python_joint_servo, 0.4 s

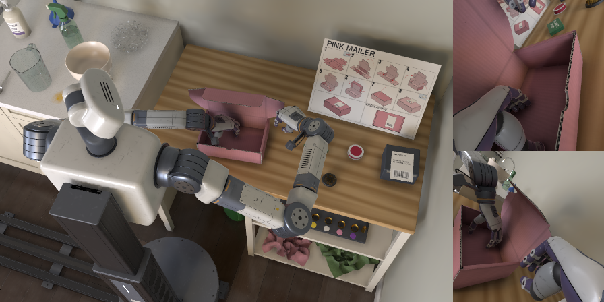R joints -5 56 9 92 108 -63 -66, 485 -397 948, 23 30 -93, 58 72 38, 14, tips 13 32 123, 24 60 128, 4 61 125, -12 60 121, -28 63 109. L joints 46 0 -83 79 23 -58 41, 469 -187 817, 0 -1 -100, -73 69 -1, 70, tips 14 -3 124, 21 -88 126, 4 -89 125, -13 -91 121, -28 -93 108. Torso joints 768. Base. Camera -503 -559 2399, 49 19 -85, 26 -96 -7
right.servo_j([-0.080, 0.970, 0.150, 1.611, 1.881, -1.092, -1.148])
right.gripper.move(0.014)
right.move_thumb(0.013, 0.032, 0.123)
right.move_index(0.024, 0.060, 0.128)
right.move_middle(0.004, 0.061, 0.125)
right.move_ring(-0.012, 0.060, 0.121)
right.move_little(-0.028, 0.063, 0.109)
left.servo_j([0.811, -0.004, -1.441, 1.375, 0.396, -1.004, 0.713])
left.gripper.move(0.070)
left.move_thumb(0.014, -0.003, 0.124)
left.move_index(0.021, -0.088, 0.126)
left.move_middle(0.004, -0.089, 0.125)
left.move_ring(-0.013, -0.091, 0.121)
left.move_little(-0.028, -0.093, 0.108)
torso.move(0.768)
base.move(0.000, 0.000, 0.000)

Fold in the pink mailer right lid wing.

right.servo_j([0.478, 0.867, -0.147, 0.993, 1.856, -1.444, -1.507])
right.gripper.move(0.022)
right.move_thumb(0.014, 0.028, 0.124)
right.move_index(0.022, 0.065, 0.126)
right.move_middle(0.004, 0.065, 0.125)
right.move_ring(-0.013, 0.065, 0.121)
right.move_little(-0.028, 0.067, 0.109)
left.servo_j([0.802, -0.008, -1.449, 1.344, 0.397, -0.989, 0.707])
left.gripper.move(0.071)
left.move_thumb(0.015, -0.004, 0.124)
left.move_index(0.021, -0.090, 0.126)
left.move_middle(0.004, -0.090, 0.126)
